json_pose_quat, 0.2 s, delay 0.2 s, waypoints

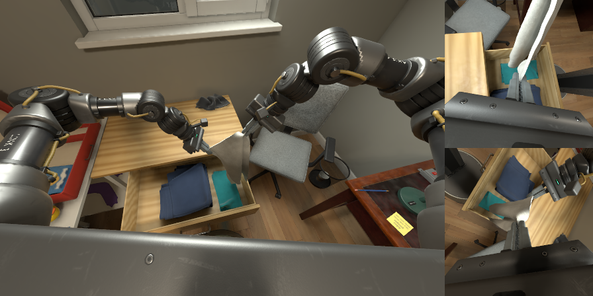R 477 -63 501, 2 47 -88, 44 79 44, 4. L 488 80 354, -2 -58 -82, -100 6 -2, 3. Base. Head 3 54. Camera 123 4 890, 58 3 -81, 5 -100 0
{"right": {"position": [0.477, -0.063, 0.501], "rotation": [0.043, -0.220, -0.944, -0.241], "gripper": 0.004}, "left": {"position": [0.488, 0.080, 0.354], "rotation": [0.215, 0.650, -0.697, 0.212], "gripper": 0.003}, "base": [0.000, 0.000, 0.000], "head": [0.052, 0.948]}

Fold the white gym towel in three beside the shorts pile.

{"right": {"position": [0.472, -0.069, 0.496], "rotation": [0.060, -0.305, -0.923, -0.228], "gripper": 0.002}, "left": {"position": [0.492, 0.086, 0.367], "rotation": [0.189, 0.641, -0.719, 0.192], "gripper": 0.004}, "base": [-0.001, 0.000, 0.000], "head": [0.049, 0.950]}
